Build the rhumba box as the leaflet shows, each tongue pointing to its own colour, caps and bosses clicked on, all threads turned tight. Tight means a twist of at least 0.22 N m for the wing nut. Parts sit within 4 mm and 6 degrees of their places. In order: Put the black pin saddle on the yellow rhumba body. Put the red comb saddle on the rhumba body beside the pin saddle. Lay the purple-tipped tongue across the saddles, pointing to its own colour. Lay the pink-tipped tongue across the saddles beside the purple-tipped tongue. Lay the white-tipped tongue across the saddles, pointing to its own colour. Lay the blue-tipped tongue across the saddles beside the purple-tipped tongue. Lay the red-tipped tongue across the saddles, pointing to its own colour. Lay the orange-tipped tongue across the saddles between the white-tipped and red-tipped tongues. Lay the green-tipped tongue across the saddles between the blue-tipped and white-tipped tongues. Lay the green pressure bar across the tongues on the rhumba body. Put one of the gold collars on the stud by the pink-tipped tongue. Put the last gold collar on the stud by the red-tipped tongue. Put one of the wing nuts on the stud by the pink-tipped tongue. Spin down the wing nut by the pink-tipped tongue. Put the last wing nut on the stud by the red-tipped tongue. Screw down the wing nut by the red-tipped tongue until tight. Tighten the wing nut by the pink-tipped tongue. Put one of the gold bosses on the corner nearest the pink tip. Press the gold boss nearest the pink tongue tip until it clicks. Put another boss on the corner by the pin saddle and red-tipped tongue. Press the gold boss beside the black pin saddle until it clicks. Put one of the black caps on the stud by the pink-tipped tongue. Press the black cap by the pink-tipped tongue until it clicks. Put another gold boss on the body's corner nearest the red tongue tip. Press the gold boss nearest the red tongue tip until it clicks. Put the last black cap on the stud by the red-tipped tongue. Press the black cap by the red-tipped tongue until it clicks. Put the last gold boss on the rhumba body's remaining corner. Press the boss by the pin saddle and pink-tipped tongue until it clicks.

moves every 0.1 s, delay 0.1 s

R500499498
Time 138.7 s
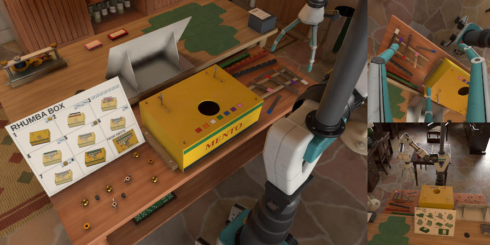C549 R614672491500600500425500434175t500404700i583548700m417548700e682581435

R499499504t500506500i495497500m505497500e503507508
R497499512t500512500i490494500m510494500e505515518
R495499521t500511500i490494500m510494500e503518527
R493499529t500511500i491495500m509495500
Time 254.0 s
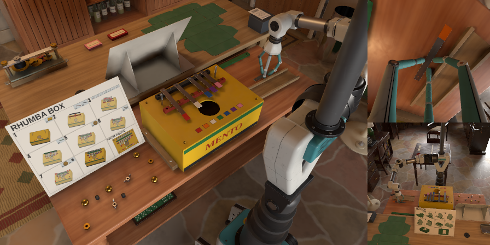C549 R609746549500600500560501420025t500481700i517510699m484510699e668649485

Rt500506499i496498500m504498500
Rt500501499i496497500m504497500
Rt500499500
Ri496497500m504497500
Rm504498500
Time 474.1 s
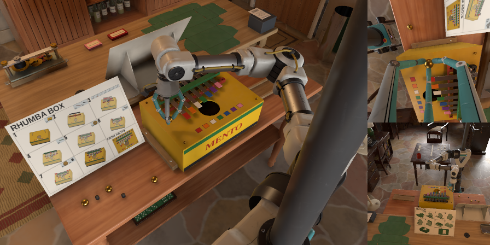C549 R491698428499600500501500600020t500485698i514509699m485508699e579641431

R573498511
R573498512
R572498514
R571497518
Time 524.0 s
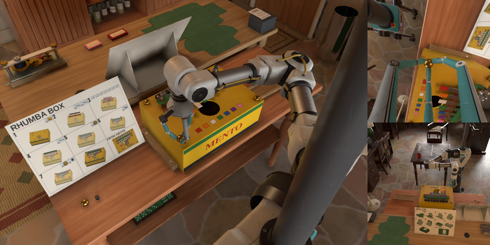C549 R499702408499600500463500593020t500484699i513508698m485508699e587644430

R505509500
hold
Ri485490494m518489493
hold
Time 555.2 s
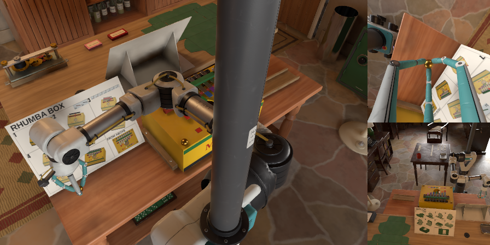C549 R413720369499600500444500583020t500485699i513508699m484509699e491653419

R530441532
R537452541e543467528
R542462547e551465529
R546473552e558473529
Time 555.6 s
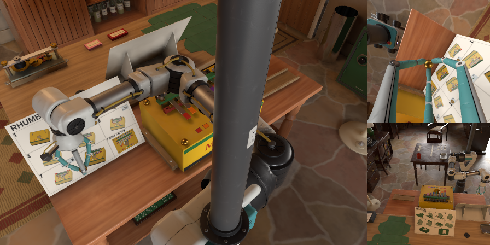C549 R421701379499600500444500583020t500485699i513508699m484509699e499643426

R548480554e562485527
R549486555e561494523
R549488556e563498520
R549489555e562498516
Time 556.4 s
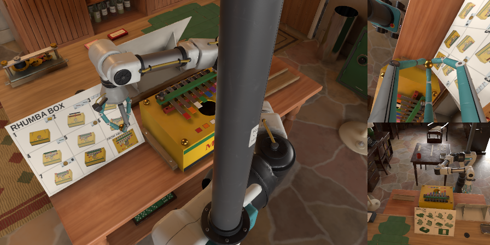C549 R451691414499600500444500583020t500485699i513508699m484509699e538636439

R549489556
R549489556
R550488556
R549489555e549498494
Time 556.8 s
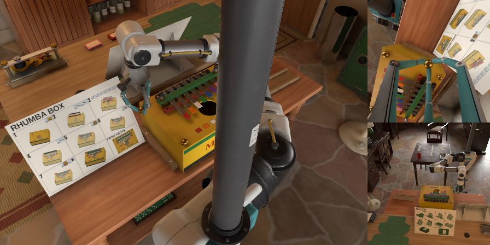C549 R466688432499600500444500583020t500485699i513508699m484509699e555636440

R550489555e545499493
R549488556e541498492
R549489556
R549488556
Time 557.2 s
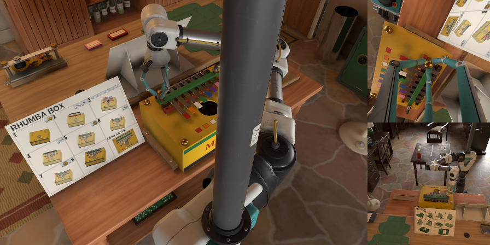C549 R480685447499600499444500583020t500485699i513508699m484509699e570636438

R550488555
R550488555
R549489556
R549489556
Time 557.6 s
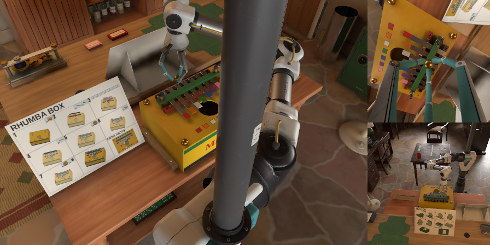C549 R497682468499600499444500583020t500485699i513508699m484509699e579636436

R549489556
R549488555e506495498
R550489555
R550491555
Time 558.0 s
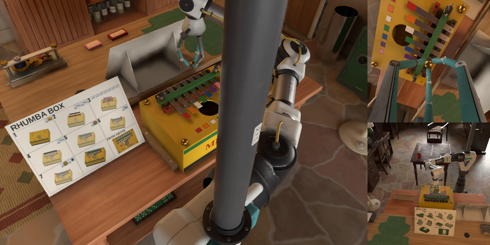C549 R512679486499600499444500583020t500485699i513508699m484509699e583636435

R549496555
R547508553
R544522549
R536540540
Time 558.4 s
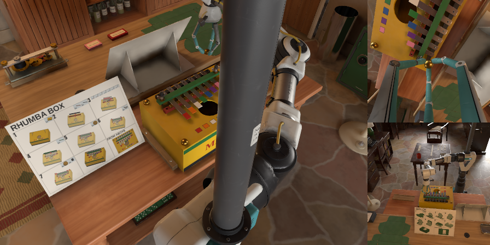C549 R527678504499600499444500583020t500485699i513508699m484509699e582635435

R528553530e497514502
R518557518
R510554509
R504542502
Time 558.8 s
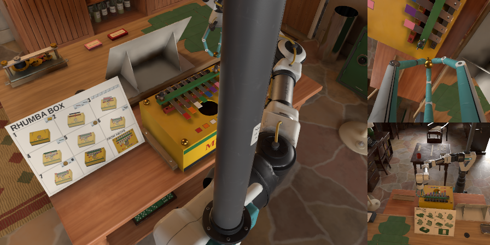C549 R537692515500600499444501583020t500485699i513508699m484509699e581638436

R501530499
R500516498
R500507498501500500500
hold
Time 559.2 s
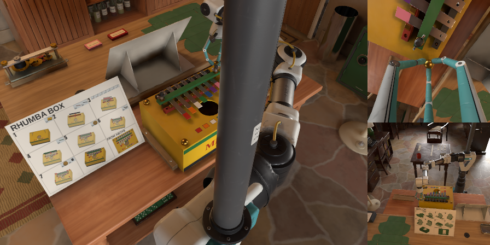C549 R538704517500600500444500583020t500485699i513508699m484509699e582642435

hold
hold
Rt499512497i484492494m518489493
hold
hold
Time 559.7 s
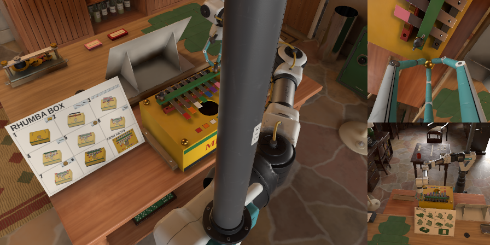C549 R538705517500600500444500583020t500485699i513508699m484509699e583643435

hold
R499501498
R499503497
R499506497
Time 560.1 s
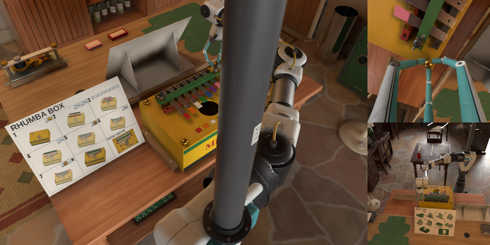C549 R538705517500600500444500583020t500485699i513508699m484509699e583643435

R499507497
R499507498
R499506498
R500504498
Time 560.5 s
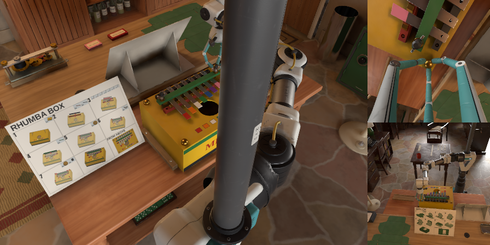C549 R538708516500600500444500583020t500485699i513508699m484509699e583644435

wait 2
Rt499509497i488493496m514492495
Rt500503499i496498499m505497499
Rt500499500i501500500m499500500
Rt500499500i501501500m499500500
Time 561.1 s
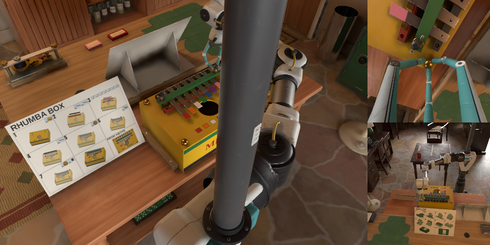C549 R538708516500600500444500583021t500484699i514509699m484510699e583644435

Rt500498500i501501500m499501500
Rt500497500i502501500m498501500
Rt500496500i503502500m497502500
Rt500496500m497502500
R500499498i503502500m497501500
R500495499m497501500
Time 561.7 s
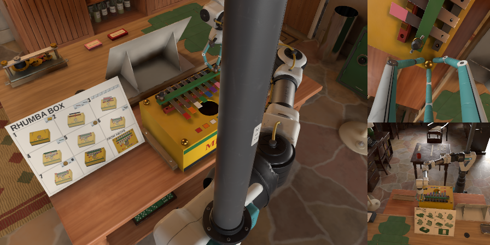C549 R538709516500600500444500583028t500480699i517510699m481512699e583644435

R500490499
R500484499499500500500t500498500m499500500
R500482499t500499500m502499500
R500486499i500500501
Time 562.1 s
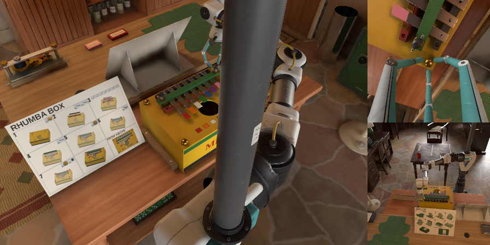C549 R538706517500600500444500583033t500478699i519512699m478512699e583644435

Rm502499501
hold
Rt500500501
hold
Ri501500500
Rt500503500i498498500m503498500
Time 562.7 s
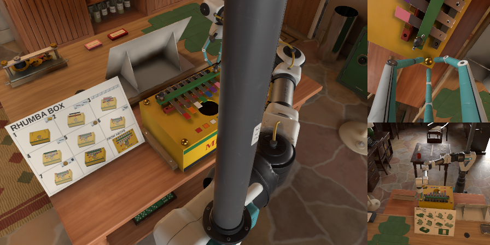C549 R538704517500600499444501583032t500477700i519512700m481511700e582643435

Rt500506500i496497500m505497500
Rt500506500i495497500
Rt500506500i495497500m505497500
Rt500506500i495497500m505497500
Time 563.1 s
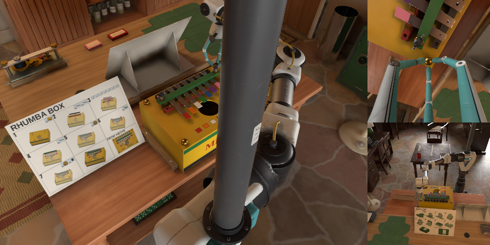C549 R538704517500600499444501583020t500484700i515508700m486508700e582643435

R500498498t500506500i495497500m505497500
Rt500506500i495497500m505497500
Rt500506500i495497500m505497500
Rt500506500i495497500m505497500
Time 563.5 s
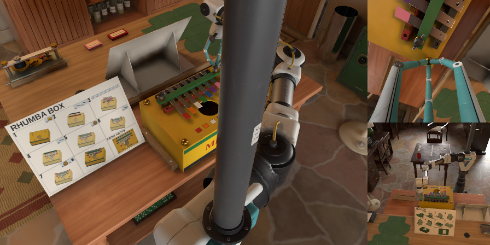C549 R538704517500600499444501583005t500492700i508505700m492505700e582643435

Ri495497500m505497500
Rt500506497i493496497m507496497
R500499498501500500500t500507497i493496497m507496497
R500501498i493496497m507496497
R500505498
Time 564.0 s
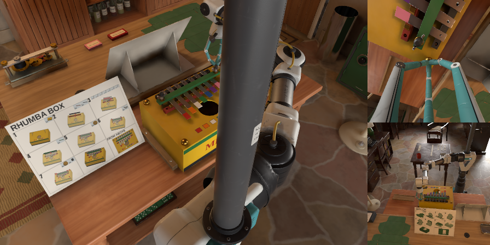C549 R538704517500600499444501583000t500495699i505503700m495503700e582643435

R500508498501500500500
R500514498
R500520498t500514495i484491493m516491493
R500525498t500531485i464479478m536479478
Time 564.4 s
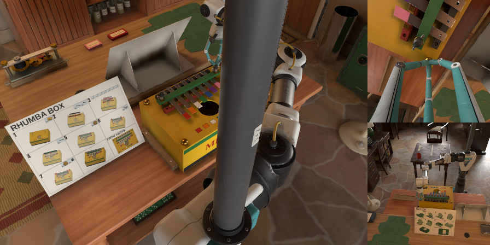C549 R538704517500600501444499583000t500495700i505503700m495503700e582643435

R499528499t500545474i447469460m553469460
R499529500t500546472i446468458m554468458
R499526500
R499516500
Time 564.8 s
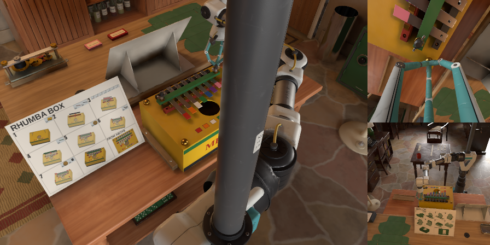C549 R538705516499600502445498583000t500498698i503503698m496503698e582644435

R499506500i447469460m554469460e498497501
R499503499
R500503499
Rt500497502i501500502m499501502
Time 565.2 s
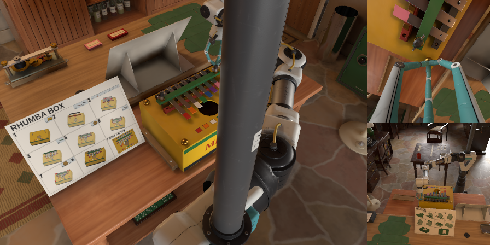C549 R538705517500600501444499583000t500497697i503502697m496502697e582643435

Rt500500502i499499502m501500502
hold
Rt500507497i492496497m508496497
R500504498t500506497i493496497m508496497
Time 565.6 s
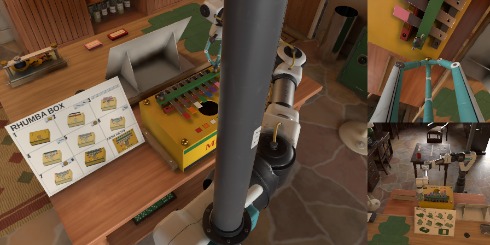C549 R538704517500600501444499583000t500493700i504502699m495502699e582642435

R500501498t500498498i501501498m500501498
R500497498t500482501i516510501m485510501
R500488498t500472501i526515501m475515501
R500476498t500476500i523513501m476514501
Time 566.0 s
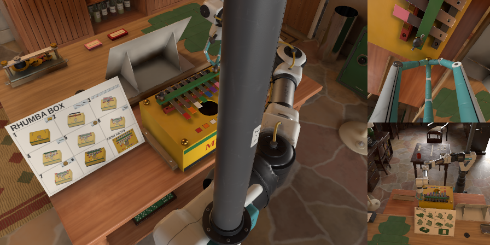C549 R538705517500600500444500583008t500487699i509505698m492504698e582642435

R499462497i512507500
R499452497t500497500m496502500
R499446497
R499442497
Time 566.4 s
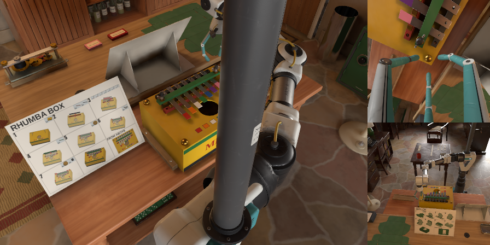C549 R538698517500600501444499583059t500464699i531518699m469518699e581640436

R500444497
R500449498
R500460498
R500471498
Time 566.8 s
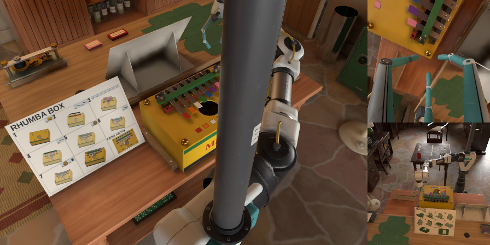C549 R538681517500600501444499583059t500464700i531518699m468518699e577634436

R500483497e492491501
hold
hold
R500498498
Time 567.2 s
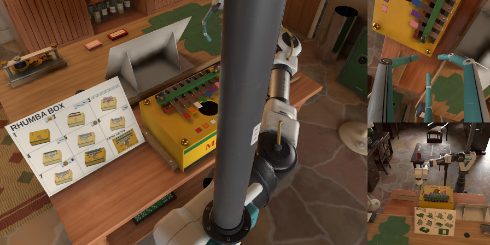C549 R538672517500600500444500583059t500464700i531518699m468518699e575631437

hold
hold
hold
hold
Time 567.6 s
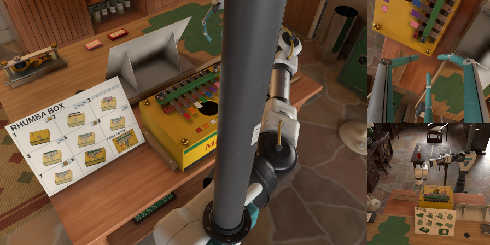C549 R538672517500600500444500583059t500464700i531518699m469518699e575630437

hold
hold
hold
hold
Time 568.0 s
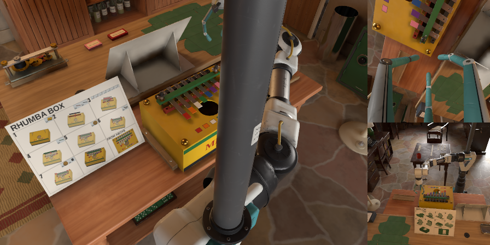C549 R538672517500600500444500583059t500464700i531518699m469518699e575630437

hold
hold
hold
hold
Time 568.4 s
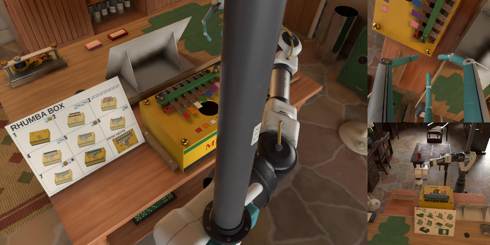C549 R538672517500600500444500583059t500464700i531518699m469518699e575630437

done
